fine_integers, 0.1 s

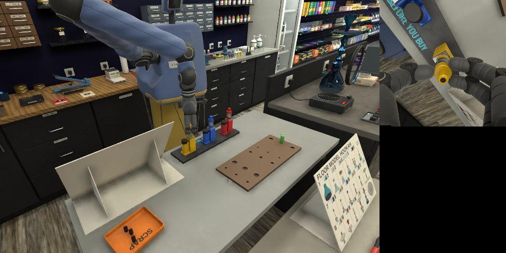R 572 -165 136, -1 0 -100, 93 -37 0, 21, tips 0 -24 158, 15 18 160, -15 20 160. Base. Camera 1379 -538 640, -80 37 -48, 44 89 -5
57181,-16457,13632,-26022,-17577,108,2051,0,-2432,15846,1517,1760,16011,-1517,1977,16024,0,0,0

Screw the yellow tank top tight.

57131,-16445,13700,-26162,-17341,113,426,0,-1932,15746,1517,1760,15911,-1517,1577,15924,17,0,-1
